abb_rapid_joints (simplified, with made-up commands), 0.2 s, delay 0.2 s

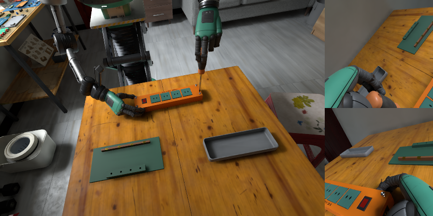R joints 15 13 -27 86 69 -41 4, 468 48 704, -20 81 -55, 97 24 0, 68, tips 15 7 124, 23 90 125, 7 89 125, -10 43 56, -22 42 51. L joints 117 88 -115 123 70 -49 24, 476 307 901, 2 3 -100, -95 31 -1, 24, tips 14 -27 124, 23 -65 125, 6 -67 126, -10 -43 56, -21 -38 54. Torso joints 218. Base. Camera 961 143 1237, -64 0 -77, 13 99 -10
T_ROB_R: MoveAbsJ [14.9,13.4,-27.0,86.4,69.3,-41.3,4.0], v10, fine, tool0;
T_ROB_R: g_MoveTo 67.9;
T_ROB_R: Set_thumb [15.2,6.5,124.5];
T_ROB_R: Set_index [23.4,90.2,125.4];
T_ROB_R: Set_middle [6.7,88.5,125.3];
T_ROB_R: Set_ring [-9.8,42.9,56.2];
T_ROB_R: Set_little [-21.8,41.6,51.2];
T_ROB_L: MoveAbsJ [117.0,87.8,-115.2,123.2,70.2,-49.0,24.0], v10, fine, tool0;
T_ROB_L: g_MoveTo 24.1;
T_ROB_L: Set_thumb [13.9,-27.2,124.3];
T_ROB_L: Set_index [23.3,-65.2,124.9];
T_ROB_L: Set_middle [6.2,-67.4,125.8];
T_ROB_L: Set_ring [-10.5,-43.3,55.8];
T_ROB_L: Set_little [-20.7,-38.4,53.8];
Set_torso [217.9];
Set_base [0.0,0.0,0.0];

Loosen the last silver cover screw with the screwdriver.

T_ROB_R: MoveAbsJ [14.9,13.4,-27.0,86.4,69.3,-41.4,4.0], v10, fine, tool0;
T_ROB_R: g_MoveTo 52.8;
T_ROB_R: Set_thumb [17.8,36.4,120.6];
T_ROB_R: Set_index [22.6,74.2,125.1];
T_ROB_R: Set_middle [6.4,71.7,122.4];
T_ROB_R: Set_ring [-10.1,42.4,56.0];
T_ROB_R: Set_little [-21.3,41.1,51.5];
T_ROB_L: MoveAbsJ [113.5,84.1,-111.9,107.2,114.8,-51.6,-45.6], v400, fine, tool0;
T_ROB_L: g_MoveTo 9.4;
T_ROB_L: Set_thumb [16.9,-54.4,115.1];
T_ROB_L: Set_index [21.6,-53.6,120.9];
T_ROB_L: Set_middle [5.7,-52.2,119.9];
T_ROB_L: Set_ring [-10.6,-43.4,55.5];
T_ROB_L: Set_little [-19.8,-38.4,54.0];
Set_base [-0.1,-0.1,0.0];
